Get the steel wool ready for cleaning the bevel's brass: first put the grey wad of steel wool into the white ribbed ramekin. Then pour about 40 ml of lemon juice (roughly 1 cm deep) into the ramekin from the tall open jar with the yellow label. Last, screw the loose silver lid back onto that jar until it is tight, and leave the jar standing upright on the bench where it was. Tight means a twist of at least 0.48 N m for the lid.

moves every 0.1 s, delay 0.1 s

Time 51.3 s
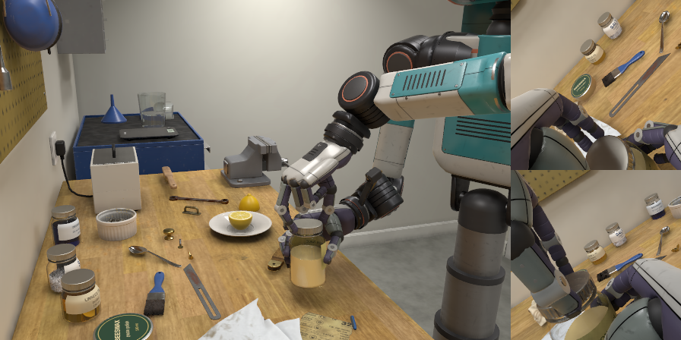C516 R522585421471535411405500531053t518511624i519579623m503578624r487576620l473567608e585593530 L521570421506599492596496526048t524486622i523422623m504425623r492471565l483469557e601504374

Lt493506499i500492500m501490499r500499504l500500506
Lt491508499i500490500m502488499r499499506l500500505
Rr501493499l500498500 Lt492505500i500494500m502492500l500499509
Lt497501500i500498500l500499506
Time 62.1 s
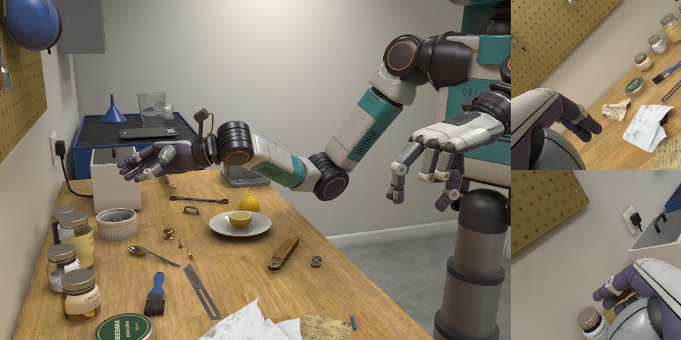C516 R437563470424536446442500581075t515503622i521592622m504593623r488593620l472592603e545582523 L558550397476597489593526524062t515491622i523414623m506413623r491468579l482468571e655500354

done
